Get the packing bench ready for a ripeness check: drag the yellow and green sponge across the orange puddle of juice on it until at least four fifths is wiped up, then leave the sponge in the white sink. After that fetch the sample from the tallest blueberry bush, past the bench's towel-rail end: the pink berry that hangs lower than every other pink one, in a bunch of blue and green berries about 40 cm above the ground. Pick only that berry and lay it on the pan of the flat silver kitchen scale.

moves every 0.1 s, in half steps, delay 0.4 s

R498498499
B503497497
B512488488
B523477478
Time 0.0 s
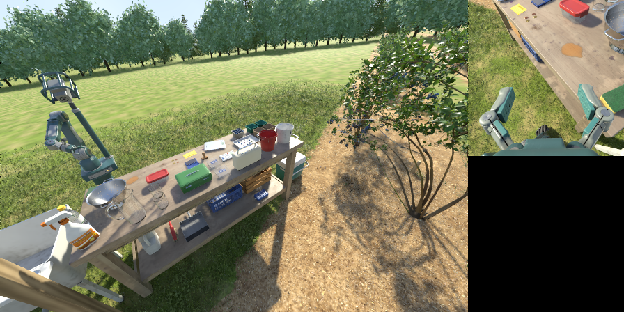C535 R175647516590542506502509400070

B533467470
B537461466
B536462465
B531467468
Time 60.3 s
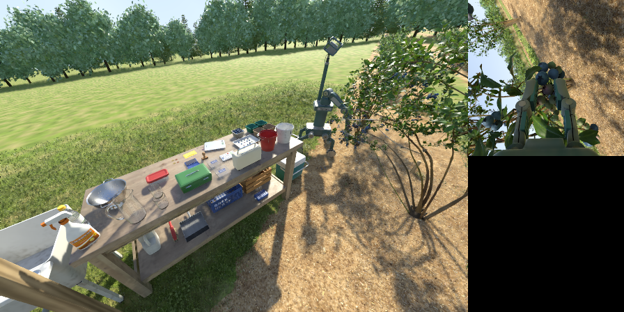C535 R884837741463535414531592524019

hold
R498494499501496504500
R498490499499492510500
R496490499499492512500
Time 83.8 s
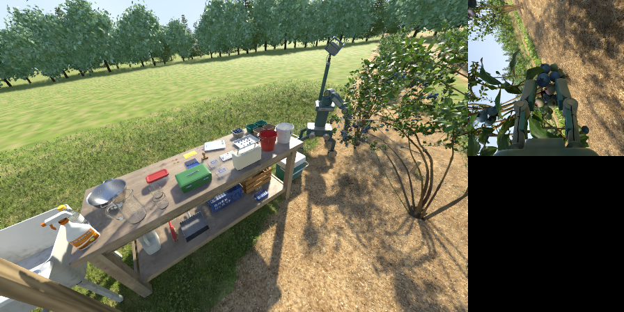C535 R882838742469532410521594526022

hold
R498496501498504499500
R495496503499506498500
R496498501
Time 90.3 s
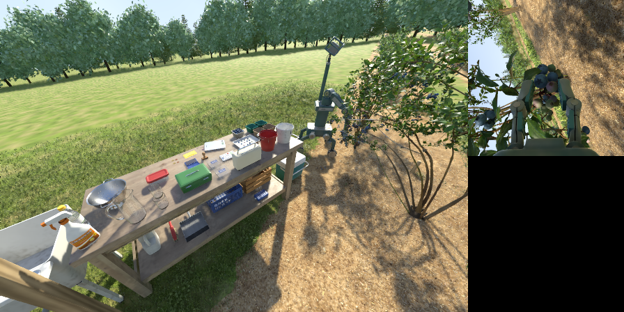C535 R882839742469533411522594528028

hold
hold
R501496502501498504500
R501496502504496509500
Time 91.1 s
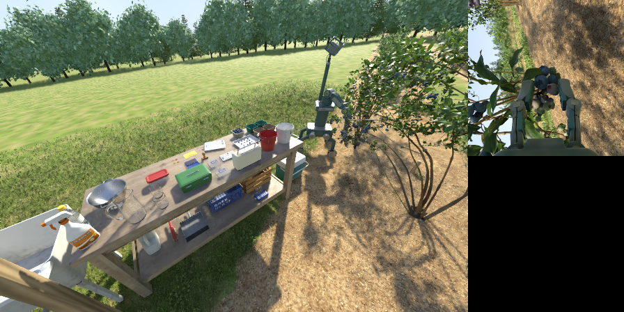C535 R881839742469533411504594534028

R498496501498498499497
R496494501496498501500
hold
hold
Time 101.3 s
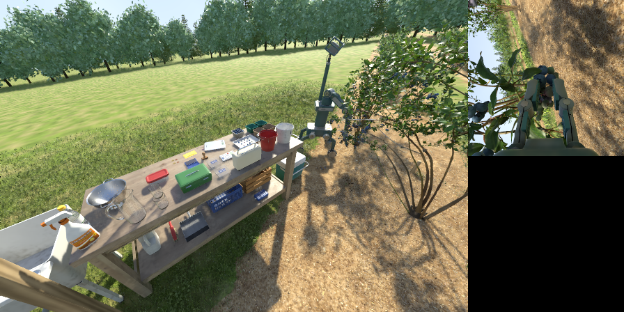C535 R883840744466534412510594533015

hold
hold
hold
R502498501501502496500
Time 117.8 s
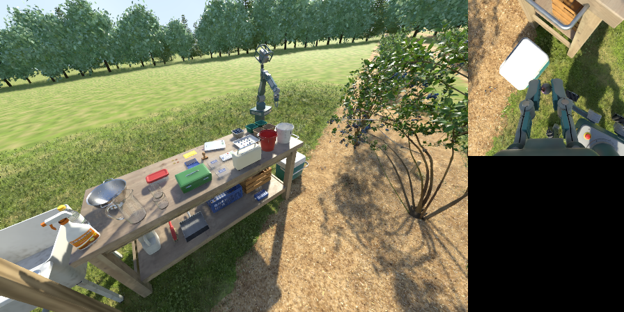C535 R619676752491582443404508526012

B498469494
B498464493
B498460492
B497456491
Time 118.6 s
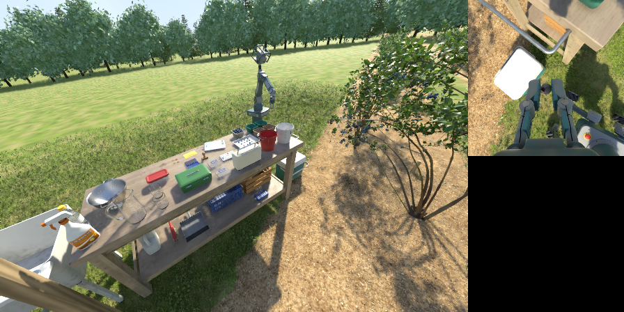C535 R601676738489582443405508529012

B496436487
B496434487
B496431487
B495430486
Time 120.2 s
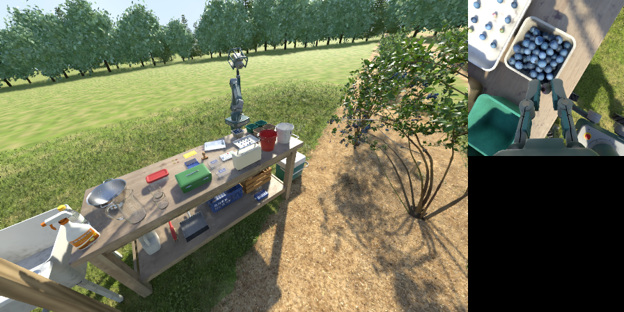C535 R488676663481582446410508544012

B497449490
B497453491
B498458492
B498463493
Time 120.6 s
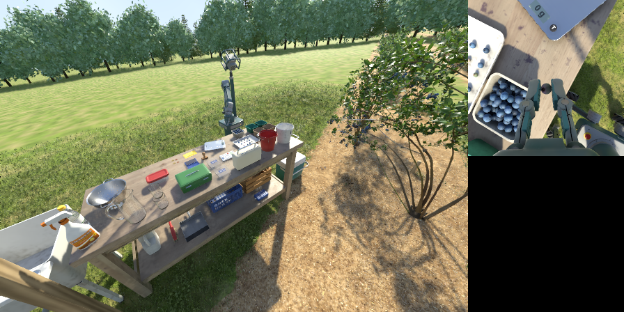C535 R459676648479582447412508547012

B498469494
B499474495
B499479496
B499485497
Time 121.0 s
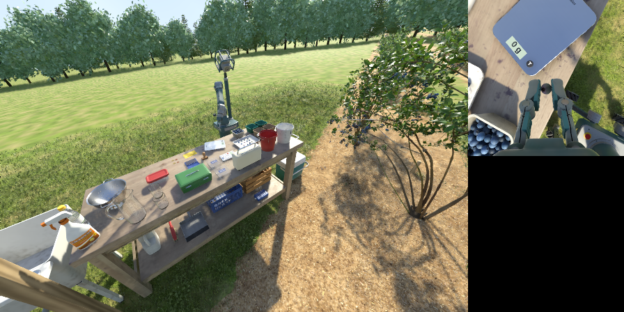C535 R437676637477582447413508549012

B499491498
hold
hold
hold
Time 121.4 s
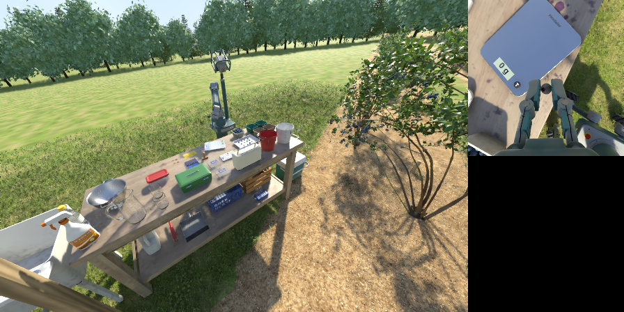C535 R424676632477582448414508551012

hold
hold
R498506493
R499514481
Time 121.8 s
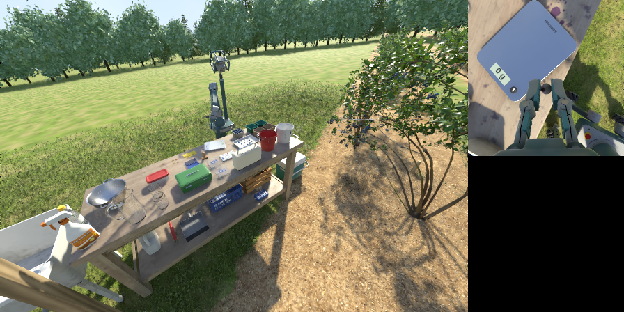C535 R422676631476582448414508551012

R498530464500498500500
R498542449499496502500
R496554441501496502500
R496560436
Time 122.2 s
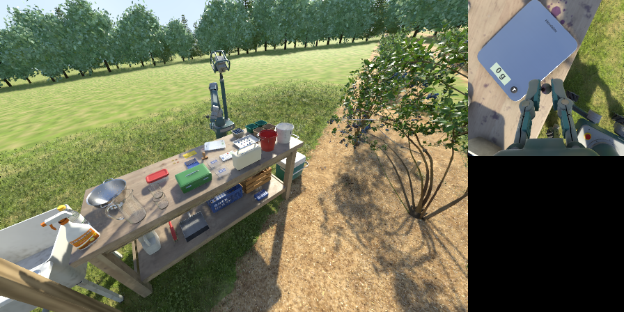C535 R422677630476582448414508551012

R496562443499498502500
R499560454
R499552466
R498542477
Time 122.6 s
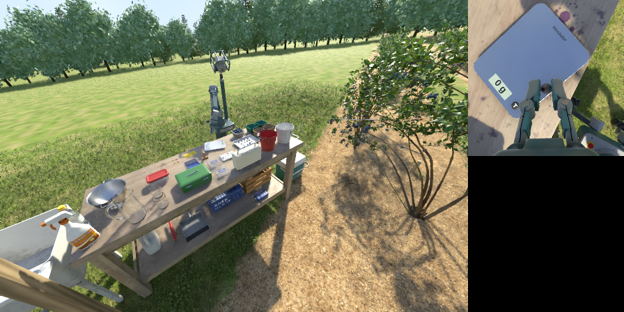C535 R421686620477582448413507549012

R498528485500498500500
R500516492
R501504498
hold
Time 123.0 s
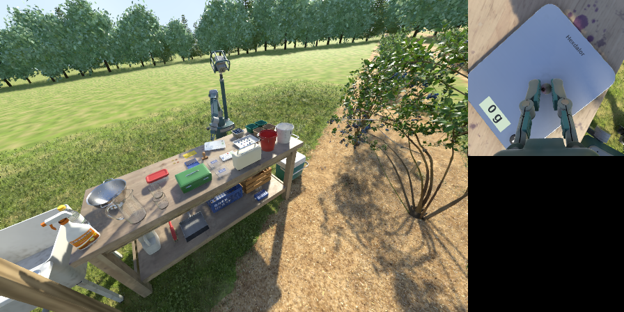C535 R421700609476582448413506549012

hold
hold
hold
R501496504
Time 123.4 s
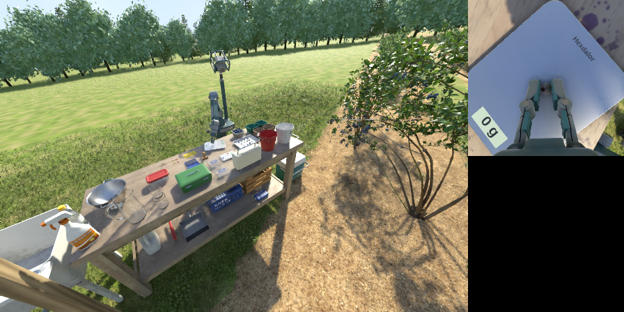C535 R421705606477582448413506548012

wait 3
R501498502
R501500502
R499502502
R499502502
R499502502
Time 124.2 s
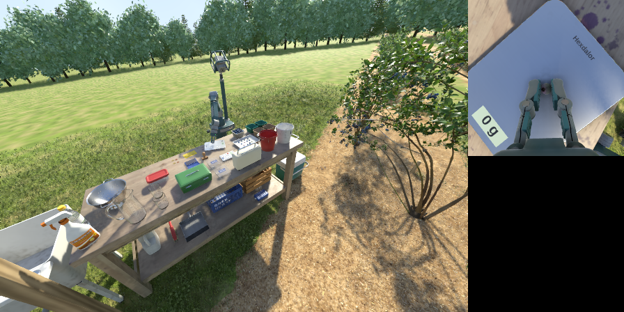C535 R421705607477582448412506548012

R499500502
R499500502
R499502502
R499502502
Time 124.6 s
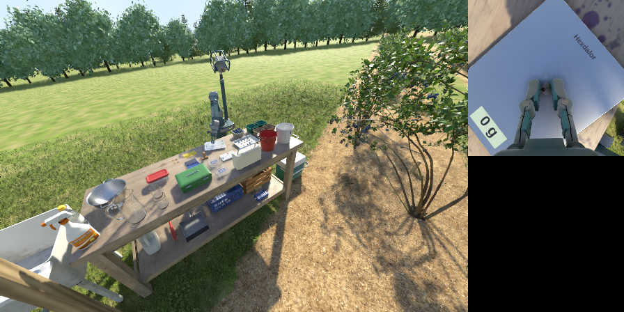C535 R421706607477582448412506548012

R499502502
hold
R499500502
R499502502
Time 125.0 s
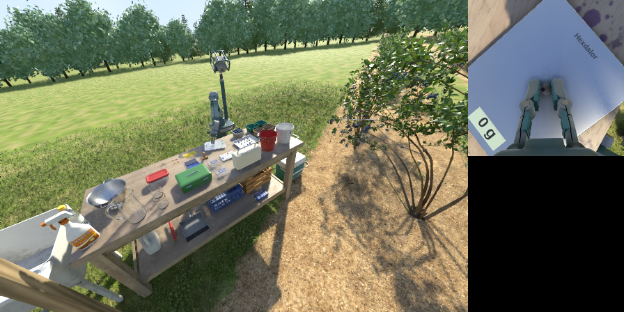C535 R421707607477582448412506548012

R499502502
R499496502
hold
hold
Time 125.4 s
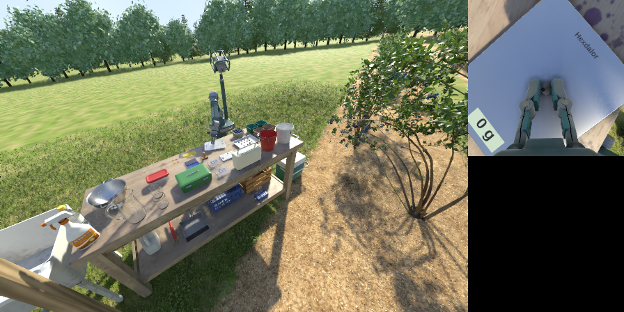C535 R421708606477582448412506548012

hold
hold
hold
R501496502500500500512
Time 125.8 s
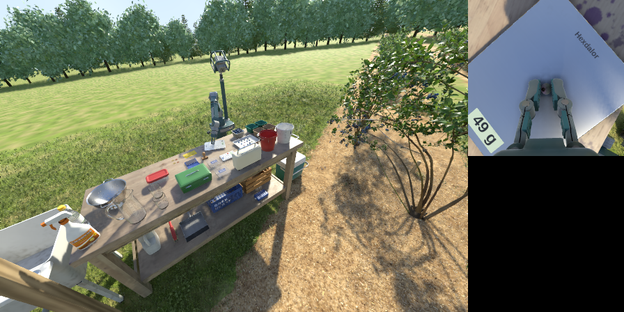C535 R421708607477582448412506548012

hold
hold
R499498502
hold
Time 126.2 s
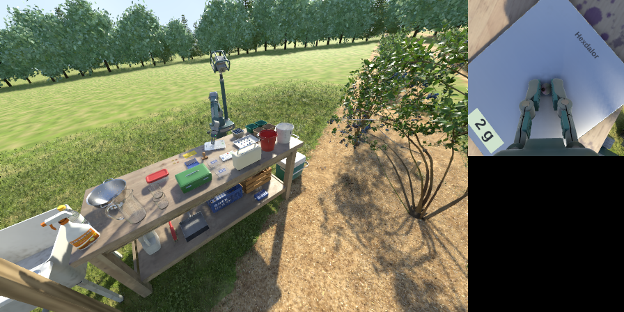C535 R421708607477582448412506548012

R499494504
R500486506498500499505
R503474511
R505460520500500500518
R503446534
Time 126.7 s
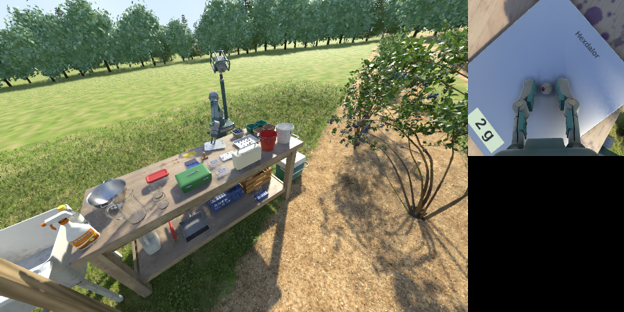C535 R421708607477582448412506548024

R503434549500500500522
R501428561
R501424567500502500520
R499424568
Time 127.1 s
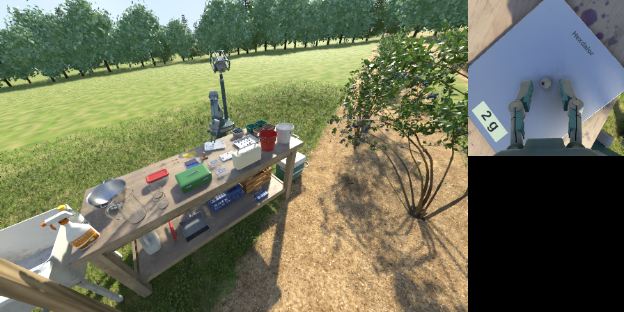C535 R422704609477582447412506548036

R499426566
R499440554
R500458537
R498476520
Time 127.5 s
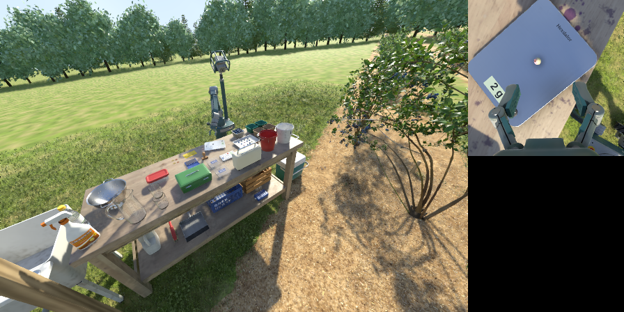C535 R422688621477582447413506548063

hold
R499496504
hold
hold
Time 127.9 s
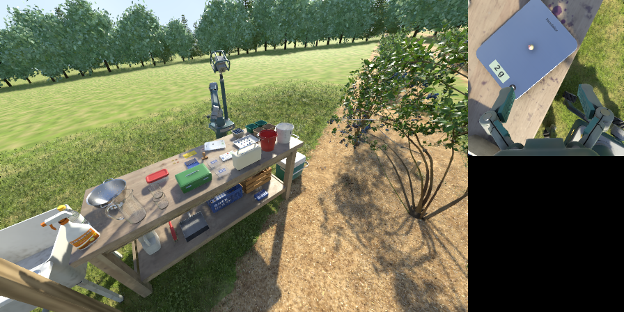C535 R423676632476582447413506549069

R498498499
hold
hold
hold
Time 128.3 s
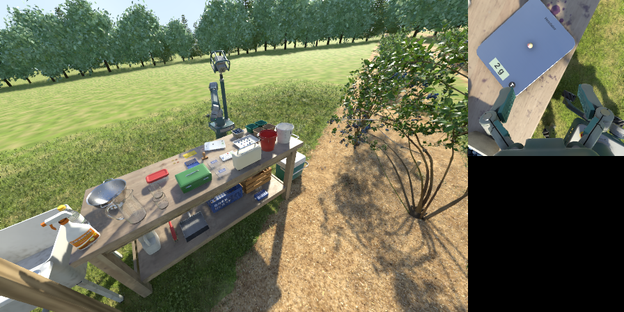C535 R423675633476582447413506549069

hold
hold
hold
hold
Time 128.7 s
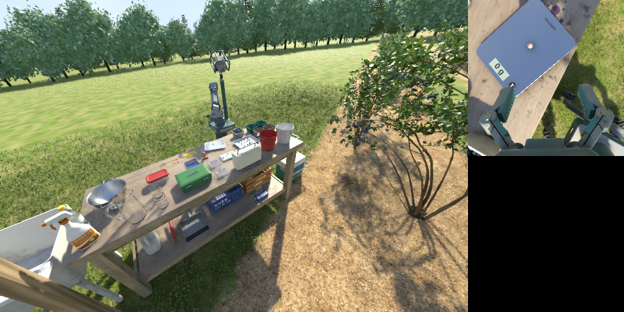C535 R422675633476582448413506549070

hold
hold
hold
hold
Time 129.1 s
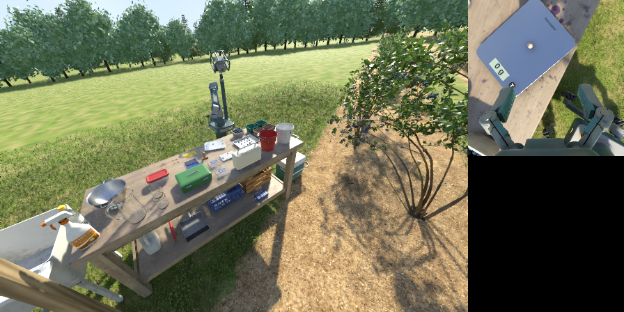C535 R422675633476582448413506549070

done
